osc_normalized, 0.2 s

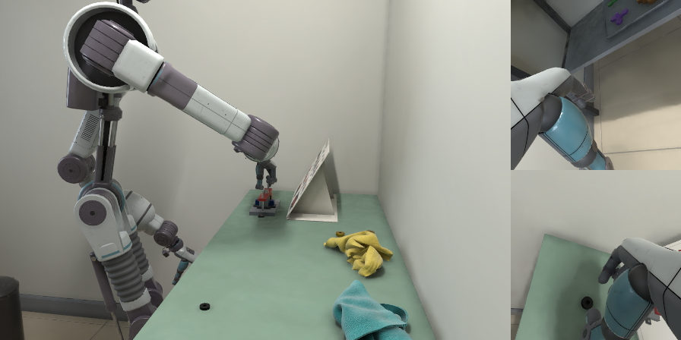R 556 372 829, 0 1 -100, 68 74 1, 30, tips 24 24 134, 25 93 136, 9 55 93. L 217 303 445, -6 16 -99, -100 -1 6, 119, tips 22 14 152, 30 -130 154, 6 -130 154. Camera 182 -1447 1281, 17 97 -20, 98 -18 0

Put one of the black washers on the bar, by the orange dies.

[-0.003, 0.001, -0.033, 0.000, 0.000, 0.000, 0.50, 0.000, 0.000, 0.000, 0.000, 0.000, 0.000, 0.000, 0.000, 0.000, 0.000, 0.000, 0.000, 0.000, 0.000, 0.000, -1.00, 0.000, 0.000, 0.000, 0.000, 0.000, 0.000, 0.000, 0.000, 0.000]
